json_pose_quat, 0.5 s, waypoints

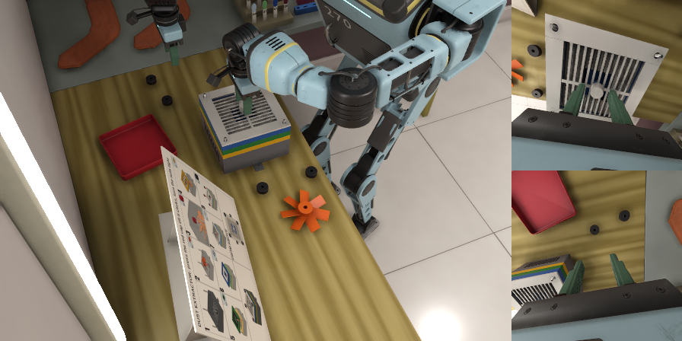R 482 -301 183, 0 -1 -100, -32 -95 1, 48. L 429 -64 147, 0 -1 -100, -32 -95 1, 43. Base. Camera 1068 720 1240, -39 -44 -81, -76 65 0
{"right": {"position": [0.482, -0.301, 0.183], "rotation": [0.006, 0.987, -0.160, 0.000], "gripper": 0.048}, "left": {"position": [0.429, -0.064, 0.147], "rotation": [0.003, 0.987, -0.163, -0.002], "gripper": 0.043}, "base": [0.000, 0.000, 0.000]}

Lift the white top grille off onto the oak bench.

{"left": {"position": [0.430, -0.064, 0.139], "rotation": [0.003, 0.986, -0.167, 0.001]}}
